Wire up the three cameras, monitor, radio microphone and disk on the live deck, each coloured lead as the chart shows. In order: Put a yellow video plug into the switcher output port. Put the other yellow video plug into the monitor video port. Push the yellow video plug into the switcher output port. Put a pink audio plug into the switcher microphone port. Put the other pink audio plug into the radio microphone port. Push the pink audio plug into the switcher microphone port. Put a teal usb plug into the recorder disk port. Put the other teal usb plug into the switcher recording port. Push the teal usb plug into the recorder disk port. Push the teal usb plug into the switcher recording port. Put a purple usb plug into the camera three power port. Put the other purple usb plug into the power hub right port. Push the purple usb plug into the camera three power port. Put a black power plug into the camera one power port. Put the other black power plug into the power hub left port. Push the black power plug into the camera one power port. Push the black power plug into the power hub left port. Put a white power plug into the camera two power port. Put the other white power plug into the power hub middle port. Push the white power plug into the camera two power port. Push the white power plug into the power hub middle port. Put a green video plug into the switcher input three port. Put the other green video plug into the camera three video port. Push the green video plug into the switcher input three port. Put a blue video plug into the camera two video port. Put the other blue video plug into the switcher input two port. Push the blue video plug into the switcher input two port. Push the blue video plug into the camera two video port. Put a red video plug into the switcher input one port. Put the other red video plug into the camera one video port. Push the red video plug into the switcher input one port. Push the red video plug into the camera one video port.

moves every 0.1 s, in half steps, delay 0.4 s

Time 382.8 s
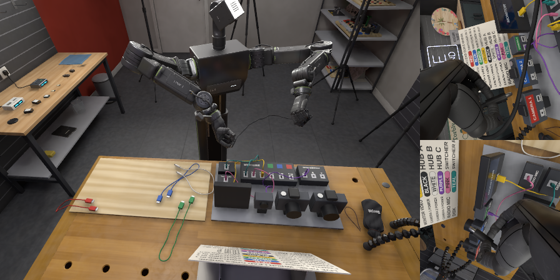C543 R528650408581509442487599498001t516529591i516546592m506538553r492536547l482535543e440587460 L599649432547573450578492562002t514473591i515455592m505462552r491464547l482465543e641615530

B519545511
B517541510
B515536509
B513532508
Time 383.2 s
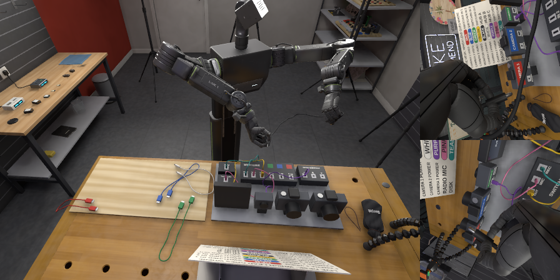C543 R559650408583509445487599497001t516529591i515547592m506538553r492536547l482535543e468587456 L629649435549573452576492565002t514473591i515455592m505462552r491464547l482465543e666615534

B510526507
B508521505
B506516504
B505511503
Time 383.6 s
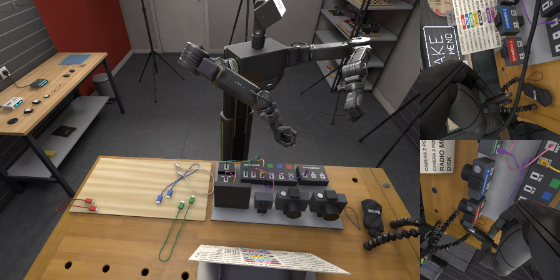C543 R578650408584509447487599497001t516529591i515547592m506538553r492536547l482535543e483587455 L648649437550573453574492567002t514473591i515455592m505462552r491464547l482465543e679615536

hold
hold
hold
hold
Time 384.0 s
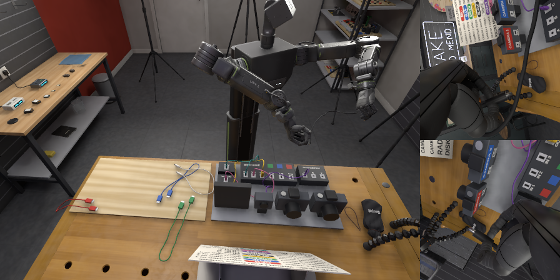C543 R590650410585509449487599497001t516529591i515547592m506538553r492536547l482535543e494587454 L659649439551573454573492568002t514473591i515455592m505462552r491464547l482465543e690615539

hold
hold
hold
hold
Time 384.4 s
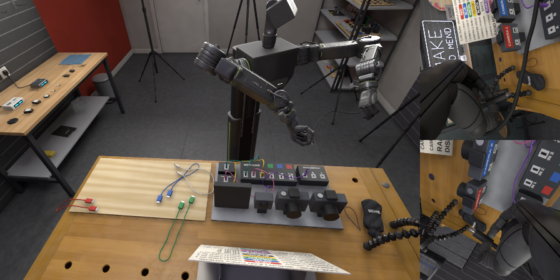C543 R591650409585509449487599497001t516529591i515547592m506538553r492536547l482535543e496587454 L660649439551573454573492568002t514473591i515455592m505462552r491464547l482465543e691615539

hold
R512516496498498496500e504534476 L496504502498500500500
R530534488498494492500e506566456 L496514502496500500500
R552558476496492486500e511612434 L496524500494500498500
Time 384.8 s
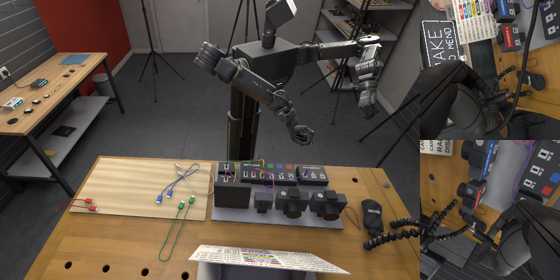C543 R592650409585509449487599497001t516529591i515547592m506538553r492536547l482535543e496587454 L661649439551573454573492568002t514473591i515455592m505462552r491464547l482465543e691615539

R566576467494490482500e519640428 L496532498492502498500
R574588461492488480500e529648434 L494536498490502498500
R576592461492488478500 L492540498488502498500
R578594463492486478500 L492544500486502498500
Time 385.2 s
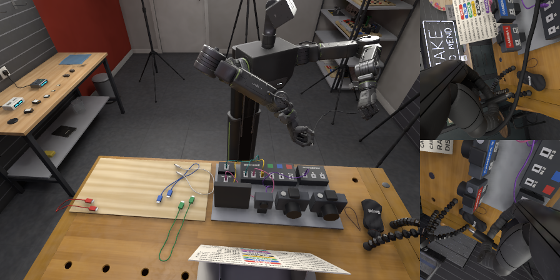C543 R593652409586508450489599496001t515529591i515547592m506538553r492536547l482535543e497590451 L660650439551573454573492568002t514473591i515455592m505462552r491464547l482465543e691616539

R578596465492486478500 L490550500486502498500
R574602467494488484500 L492554498486502498500
R564608470496490492500 L492556498486502498500
R544616476498492506500 L492556496486502498500
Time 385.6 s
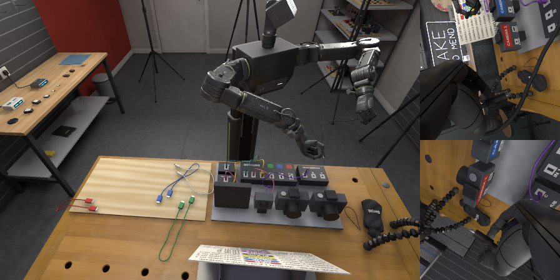C543 R605664403589498455498600493001t515529591i515547592m506538553r492536547l482535543e501611441 L660655438551570450573495568002t514473591i515455592m505462552r491464547l482465543e692619540

R524622484500496518500 L490556498484502498500
R510622490502498526500 L490552498486502498500
R502618494502500528500 L492548498486502498500
R498604494502500524500 L492544498488502498500
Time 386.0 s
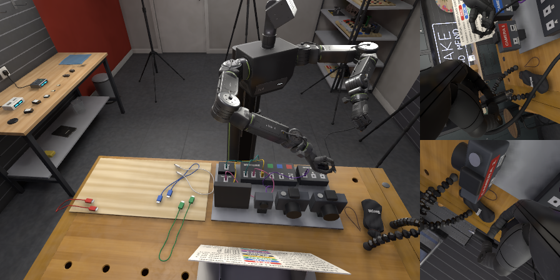C543 R618679397591489461508599490001t515529591i515546592m506538553r492536547l482535543e511630437 L659663437552565445574499568002t514473591i515455592m505462552r491464547l482465543e692625540

R496590494502500518500 L494540498488502498500
R496570496 L494534500
R496552496 L494526500492500498500
R496532500 L494516500
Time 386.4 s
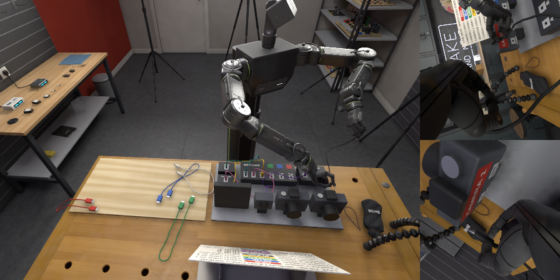C543 R621701395593500463496599490001t515529591i515547592m506538553r492536547l482535543e524638436 L658673436552559439574504567002t514473591i515455592m505462552r491464547l482465543e692634540

hold
hold
R498500502
R500498502500500502500
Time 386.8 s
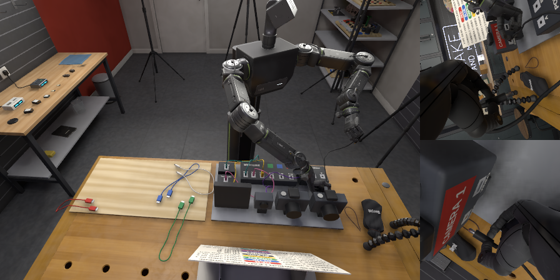C543 R621711394593506464490599491001t515529591i515547592m506538553r492536547l482535543e528642437 L657678436552556436575506566002t514473591i515455592m505462552r491464547l482465543e692638540

hold
R498498502
hold
hold
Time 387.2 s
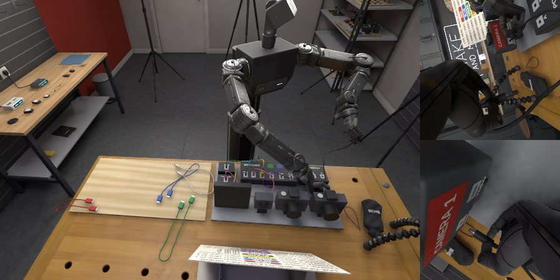C543 R621714394593506463490599491001t515529591i515547592m506538553r492536547l482535543e528643437 L657679435553555435575507566002t514473591i515455592m505462552r491464547l482465543e692639540

hold
hold
R496498500
hold
hold
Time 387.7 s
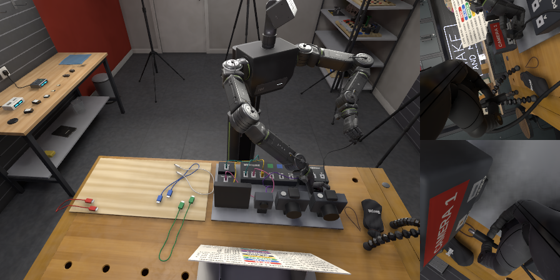C543 R621714394593507463489599491001t515529591i515547592m506538553r492536547l482535543e529642437 L657679435552555435575507566002t514473591i515455592m505462552r491464547l482465543e692639540

L496498502
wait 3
R496498498502500498500
R496498494504500498500
R496498490508498498500
R498498488510498500500
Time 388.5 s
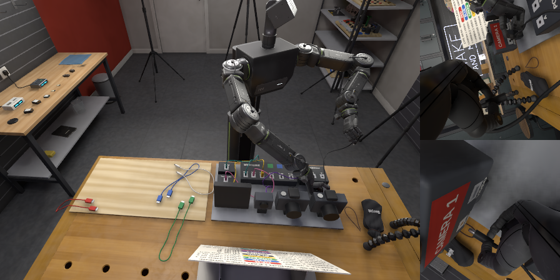C543 R621714393593507463489599491001t515529591i515547592m506538553r492536547l482535543e529642437 L657679435552555435575507566002t514473591i515455592m505462552r491464547l482465543e692639540

R496498490508498500500
R498498492
R496498492
R496496492
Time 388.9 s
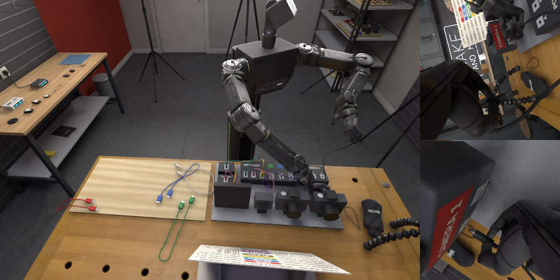C543 R620714392593508464490599495001t515529591i515547592m506538553r492536547l482535543e531641437 L657679435553555435575507566002t514473591i515455592m505462552r491464547l482465543e692639540

R496498492
R496498492
hold
hold
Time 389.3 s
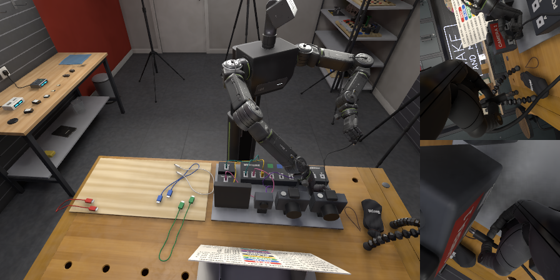C543 R620714390593508465490599496001t515529591i515547592m506538553r492536547l482535543e533639437 L657679435552555435575507566002t514473591i515455592m505462552r491464547l482465543e692639540

hold
hold
hold
R496498496500498500500
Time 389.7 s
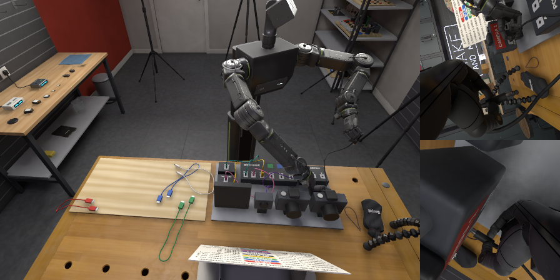C543 R620714390593508465490599497001t514529591i515547592m506538553r492536547l482535543e533639437 L657679436552555435575507566002t514473591i515455592m505462552r491464547l482465543e692639540

R496498494
R496498490
R494498488
R494498486
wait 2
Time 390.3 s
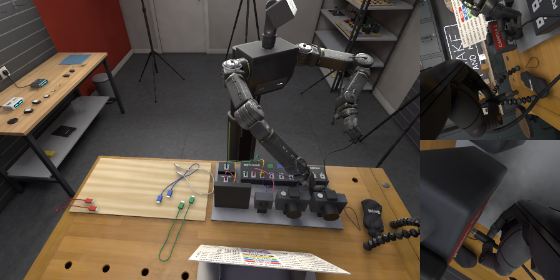C543 R620714389594509466490599497001t514529591i515547592m506538553r492536547l482535543e534639437 L657679436552555435575507566002t514473591i515455592m505462552r491464547l482465543e692639540

hold
hold
hold
hold
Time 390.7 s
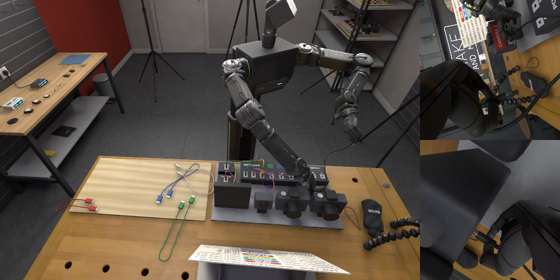C543 R620714388594509466490599497001t512530591i515547592m506538553r492536547l482535543e535639438 L657679436552555435575507566002t514473591i515455592m505462552r491464547l482465543e692639540

hold
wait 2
R496498498t503508496i502491494
R496498502t501502499i501497499
Rt500499500i500501500
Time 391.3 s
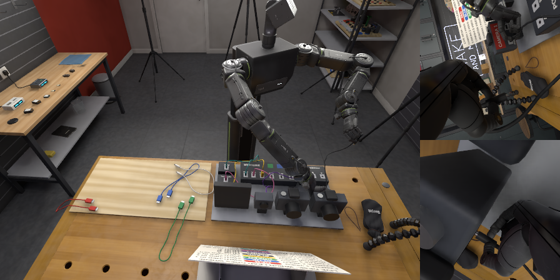C543 R620714388594509466490599497000t512530591i515547592m506538553r492536547l482535543e535639438 L657679436552555435575507566002t514473591i515455592m505462552r491464547l482465543e692639540

Rt500498500
Rt500498500i499502500
Rt500497500i499503500 L498498502
Rt500495500i499507500m500499502r500500501l500500501
Rt501496500m500499505r500499503l500499503
Rt502498500m500498506l500498505
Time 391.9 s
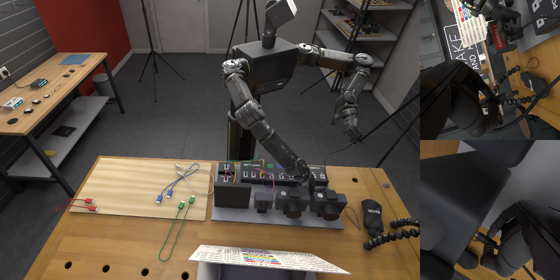C543 R620714388593509466490599497003t512528591i515548592m506538553r492536547l482535543e534639437 L657679435552555435575507566002t514473591i515455592m505462552r491464547l482465543e692639540

Rm500499506r500499505l500499503
Rt502500500m499500504
Rm499500503r500500503l501500501
R498498504500504498500
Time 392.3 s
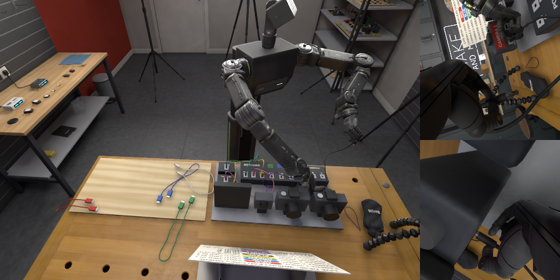C543 R620714388594509466490599497010t512524591i514555592m506537556r492535549l482534544e534639437 L657679435552555435575507566002t514473591i515455592m505462552r491464547l482465543e692639540

R504500512500514498500m500500501r500500502l500500501
R506500520500528498500l500500501
R508502530502542498500l500500501e474550506
R506498530502548496500r500499501l500500501
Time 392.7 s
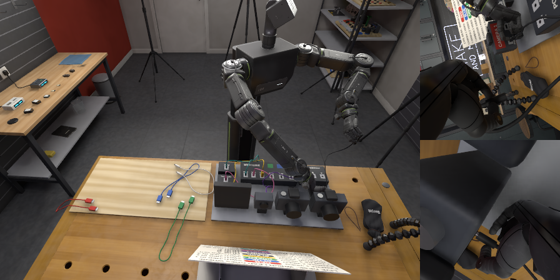C543 R620714388594509466490599497010t514523591i514556592m505536561r492535553l482533547e534639437 L657679435552555435575507566002t514473591i515455592m505462552r491464547l482465543e692639540

R502498522502536496500l500500501
hold
R498498504500508498500l501500501
hold
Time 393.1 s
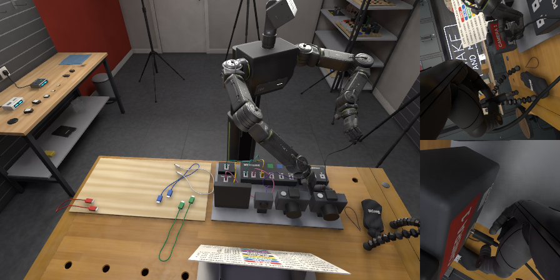C543 R621714390589508455490599498010t514523591i514556592m505536562r492534555l482533548e532642438 L657679435552555435575507566002t514473591i515455592m505462552r491464547l482465543e692639540

hold
Rt500501500i500498500
Rt500505500i501494500
hold
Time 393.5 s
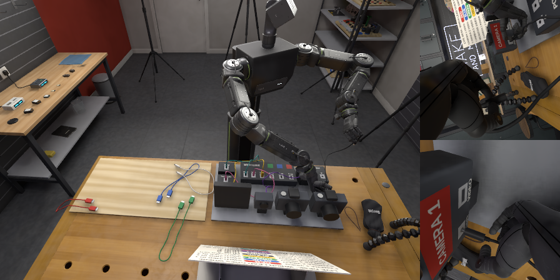C543 R621714392581507442491600501010t515523591i514556592m505536562r492534556l482533549e529648438 L657679435552555435575507566002t514473591i515455592m505462552r491464547l482465543e692639540

Ri501494500
Ri501494500
Rt500501500i500494500
Rt500501500i501494499
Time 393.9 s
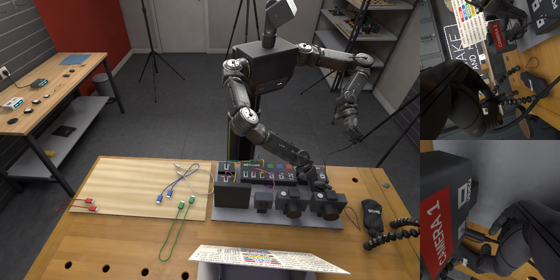C543 R621714392581507442492600501006t515526591i515552592m505536562r492534556l482533550e529648438 L657679435552555435575507566002t514473591i515455592m505462552r491464547l482465543e692639540

Rt500503500
Rt500504500i500499499
Rt500503498i500497498
Rt501504497i501494497m500500498r500500498l500500499
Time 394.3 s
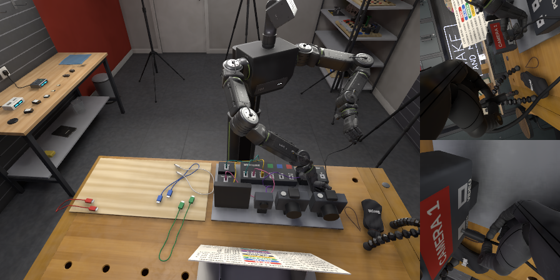C543 R621714392581507442492600501000t515529591i516545593m505536562r492534556l482533550e529648438 L657679435552555435575507566002t514473591i515455592m505462552r491464547l482465543e692639540

Ri501494497m500500497l500500498
Rr500500497
Rt500504498m500500497l500500498
Rr500500498l500500498
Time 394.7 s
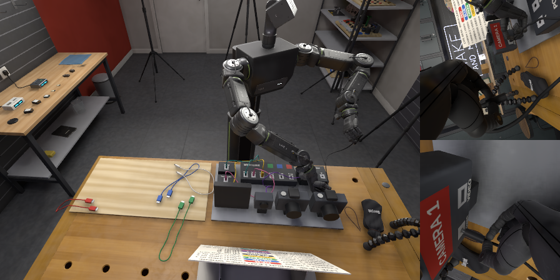C543 R621714392581507442492600501000t515530591i516544592m505536562r492534555l482533550e529648438 L657679435552555435575507566002t514473591i515455592m505462552r491464547l482465543e692639540

Rm500500497r500500498
hold
Rm500500498r500501498l500501498
hold
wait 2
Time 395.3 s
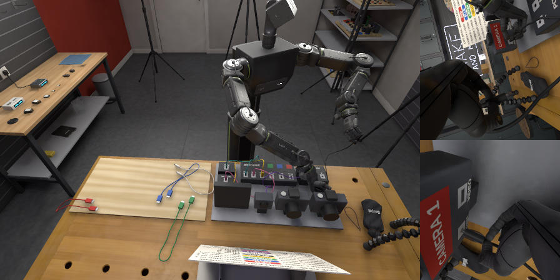C543 R621714392581507442492600501000t515530590i516543592m505536556r492534550l482534545e529648438 L657679435552555435575507566002t514473591i515455592m505462552r491464547l482465543e692639540

Rm500501499r499501499
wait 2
R496496502
R496496500
R496494496
R496496492
R496494488t500505498
R496496484t500506498i501494497r500501499l500500499
R496496480t500507497i501493496m500500499l500501499
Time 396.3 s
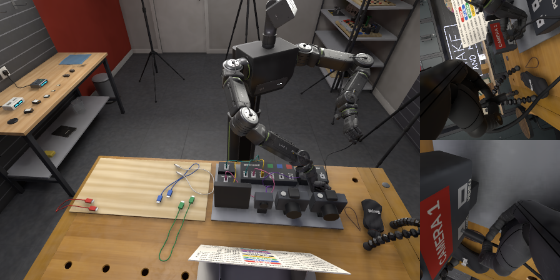C543 R621714392581507442492600501000t515530590i516543592m505537555r491535549l482534544e529648438 L657679435552555435575507566002t514473591i515455592m505462552r491464547l482465543e692639540

R494496476t501508496r500501498
Ri502492495m500500499
Rt501509495i502491494m500500499l500500499
hold
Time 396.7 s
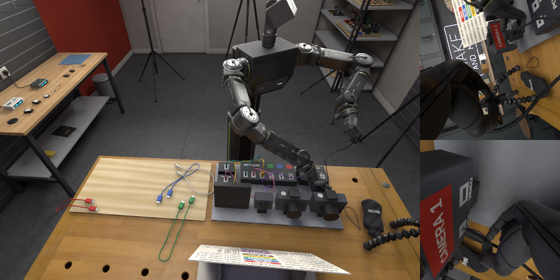C543 R622713392581507442492600501000t515530591i516543592m505537555r491535549l482534544e530647438 L657679436552555435575507566002t514473591i515455592m505462552r491464547l482465543e692639540

hold
R490498478
R488498480
R484500482
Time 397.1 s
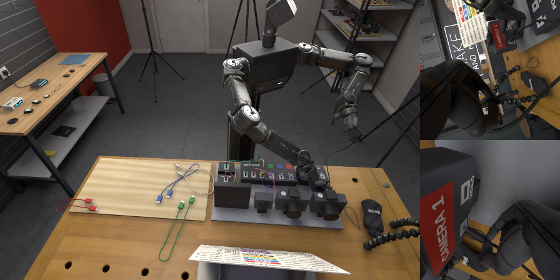C543 R622713392581507442492600501000t515530590i516544591m505537553r491536547l481535543e531647438 L657679436552555435575507566002t514473591i515455592m505462552r491464547l482465543e692639539

R482502482
R482502478
R486500476
hold
hold
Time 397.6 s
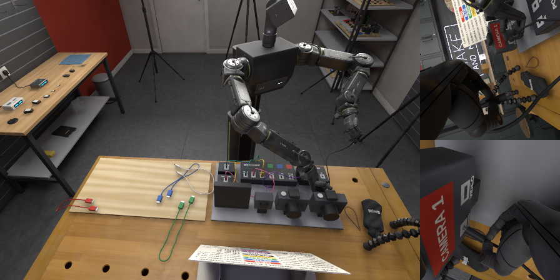C543 R622713392581507442492600501000t515530590i516544591m505537553r491536547l481535543e530647438 L657679436552555435575507566002t514473591i515455592m505462552r491464547l482465543e692639539

hold
hold
hold
R492498494t501507497i502492496r500500501l500500501
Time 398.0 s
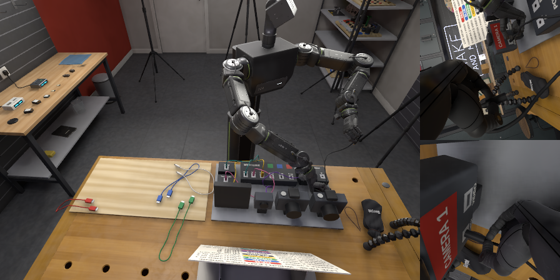C543 R620714391581507442492600501000t514530590i516544591m505537553r491536547l481535543e530647438 L657679436552555435575507566002t514473591i515455592m505462552r491464547l482465543e692639539

R492496502t500502499i500499499m500500502l500500502
Rt500496500i499507500m500499506r500499504l501498505
R494496504t500494500i499510500r500498504
Rt500493501i499511501
R498498506t500496501i499506501m500500502r500500502
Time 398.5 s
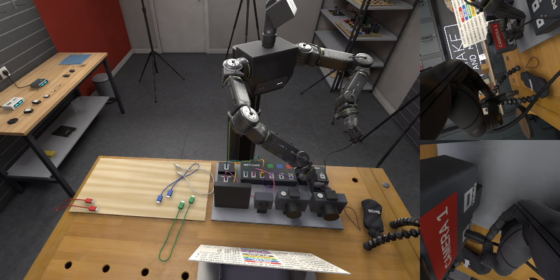C543 R620714391581507442492600501000t514530590i516544591m505537553r491536547l481535543e530647438 L657679436552555435575507566002t514473591i515455592m505462552r491464547l482465543e692639539

Ri500502500m500500504r500500502l500500501
Ri500499500l500500501
Rt500501500r500500502l500500501
Rl500500501
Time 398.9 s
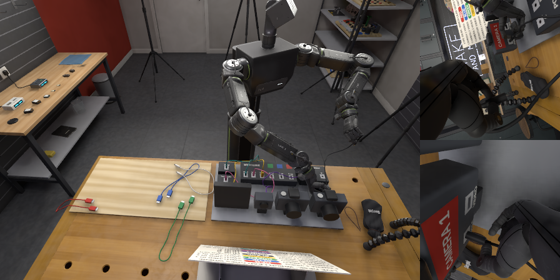C543 R619713390581507441492600501009t514524590i515555592m505536559r491534552l482533548e528647438 L657679435552555435575507566002t514473591i515455592m505462552r491464547l482465543e692639539

R492496508r500500502l501500501
R482492520
R466482534
R450468548498500500500l500500501
R442444548r500499500
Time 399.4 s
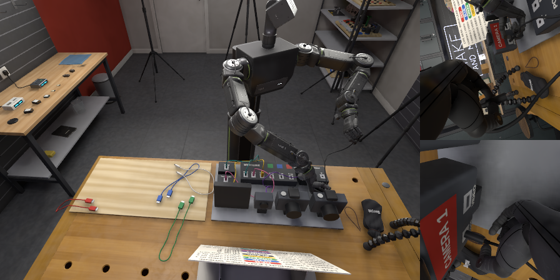C543 R620714391581507442492600501008t514525591i515554592m505536562r491534554l482533549e528647438 L657679435552555435575507566002t514473591i515455592m505462552r491464547l482465543e692639540

R440416540496498498500
R436398532500496490500 L488502496
R430396533508494476500 L474512486500496498500e490510466
R422408541522492458500 L454524472498492494500e478522438
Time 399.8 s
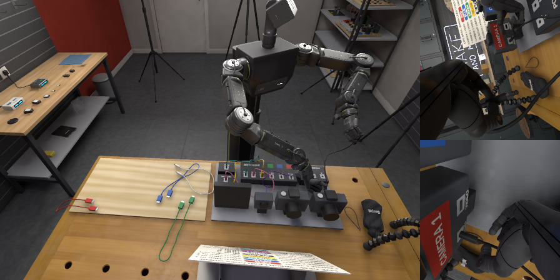C543 R615711396581507441491600500008t514525591i515554592m505536562r491534555l482533550e519645438 L657679435552555435575507566002t514473591i515455592m505462552r491464547l482465543e692639540

R414424553532492444500 L434536457498488492500
R410438559541492434500 L420542447496486490500t501492497
R407446565543492428500 L412546443496486490500t501491496i502509495
R409450565545490426500 L410550443496486490500t501490495i502510494
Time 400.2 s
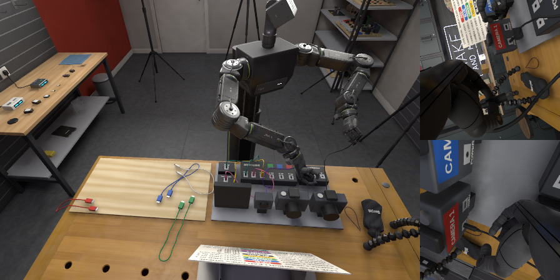C543 R605696401582503443498600502008t514525591i515554592m505536562r491533555l482533550e502638439 L655680434553555436574507567002t514473591i515455592m505462552r491464547l482465543e691640536

R411450567545490426500 L408554447496486490500t501489495i502511493
R418454561541490432500 L410560455496488490500t501488494i502512492e417554411
R428460553534492442500 L416566467498490492500t502486493i502513491
R444470540522494456500 L430570479
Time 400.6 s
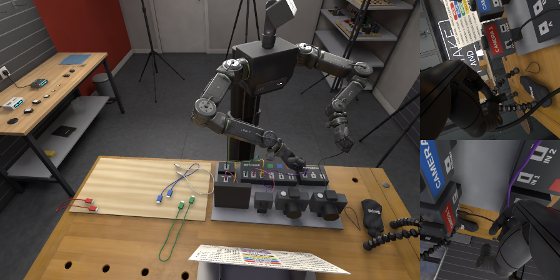C543 R593687409582489444526594521008t514525591i515554592m505536562r491533555l482533550e485641446 L645686427559552438570504571002t514473591i516455592m505462552r491464547l482465543e685646524

R468480524 L448570492
R486490512504498486500 L466564500i502512492
L482552504
L494538504t502490495i502509494
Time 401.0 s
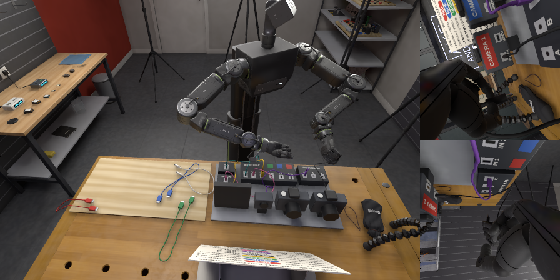C543 R580679418578473443555572543008t514525591i515554592m505536562r491533555l482533550e468648461 L632695419566548442565502576002t514473591i517455592m505462552r491464547l482465543e673655510

Lt501493497i501506496
hold
hold
hold
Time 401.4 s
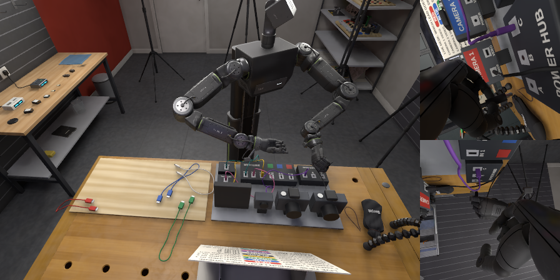C543 R575677421575468443562562547008t514525591i515554592m505536562r491533555l482533550e464650466 L625706417567547443564501577002t514473591i516455592m505462552r491464547l482465543e665663506

hold
hold
R502498504
R504498504 L504498504
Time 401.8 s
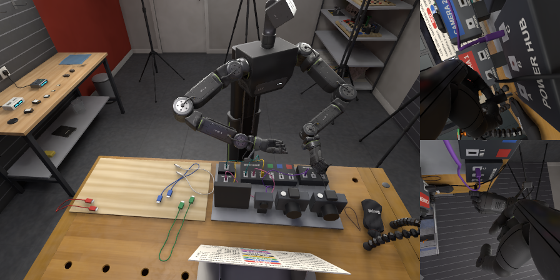C543 R575677421575467443563562547008t514525591i515554592m505536562r491533555l482533550e464650466 L624708417567547443564501577002t514473591i516455592m505462552r491464547l482465543e665664506

R506498506
hold
hold
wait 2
L502504504496500500500
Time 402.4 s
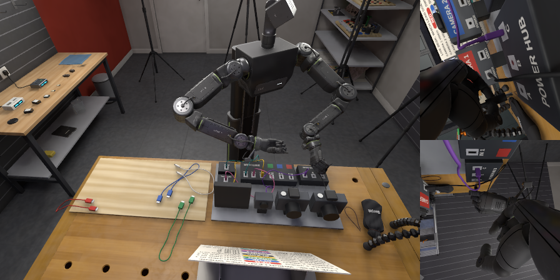C543 R576677421575467443563562547008t514525591i515554592m505536562r491533555l482533550e464650465 L625708418567547443564501577002t514473591i516455592m505462552r491464547l482465543e665664507

L502508504492500498500
L502514506488500498500
L500514506486500498500
L500514506
L500510504
L500508504
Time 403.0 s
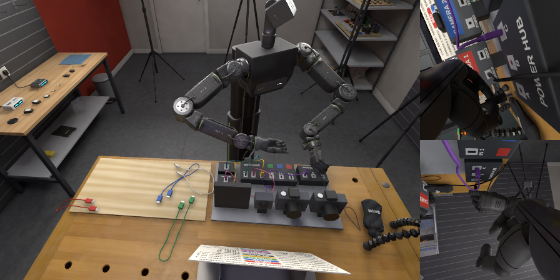C543 R576677421575467443563562547008t514525591i515554592m505536562r491533555l482533550e465650465 L625708418567546442564502577002t514473591i516455592m505462552r491464547l482465543e665664507

L500508504498500500500
L502508504
L502508502
L502508502i501508496
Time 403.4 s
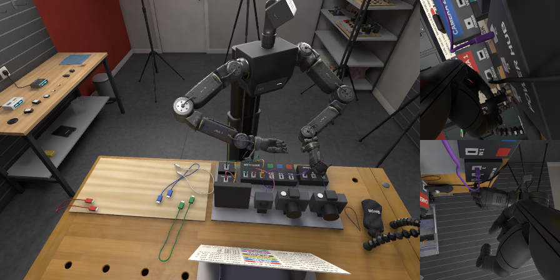C543 R576677421575467443563562547008t514525591i515554592m505536562r491533555l482533550e465650465 L625710418568542440564506576002t514473591i516455592m505462552r491464547l482465543e664667508

Lt502492496i502509495
L502504502t502490496i502510495
Lt502489495i502511493
Lt503488495i503512493
